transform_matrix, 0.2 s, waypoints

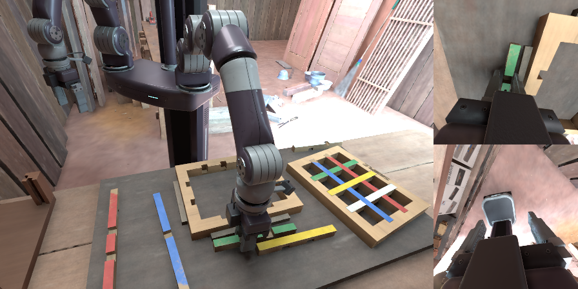R 325 -130 163, 0 0 -100, 0 -100 0, 94. L 429 552 48, 1 0 -100, -75 -66 0, 27. Base. Camera 724 614 520, -73 -35 -58, -46 89 4
right matrix: 1.000 0.000 -0.002 0.325 0.000 -1.000 -0.001 -0.130 -0.002 0.001 -1.000 0.163; gripper: 0.094
left matrix: 0.664 -0.747 0.008 0.429 -0.747 -0.664 -0.001 0.552 0.006 -0.005 -1.000 0.048; gripper: 0.027
base: 0.000 0.000 0.000

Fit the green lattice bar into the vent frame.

right matrix: 1.000 0.000 -0.001 0.325 0.000 -1.000 0.000 -0.129 -0.001 0.000 -1.000 0.163
left matrix: 0.664 -0.747 0.009 0.429 -0.747 -0.664 -0.001 0.552 0.006 -0.006 -1.000 0.041
